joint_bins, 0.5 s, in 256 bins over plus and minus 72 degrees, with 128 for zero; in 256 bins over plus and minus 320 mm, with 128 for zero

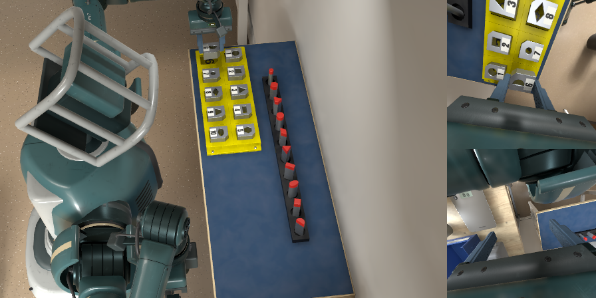R joints 170 76 -110 134 -33 115 -111, 180 -281 305, 0 0 -100, 0 100 0, 110. L joints 111 100 -110 106 -93 91 -82, 319 521 58, 0 -1 -100, -100 -2 0, 46. Torso joints 373. Base. Camera 218 -812 1429, 6 58 -81, 99 -11 -1

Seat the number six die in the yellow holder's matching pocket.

128 128 128 128 128 128 128 255 125 130 126 125 127 122 122 85 128 128 128 128
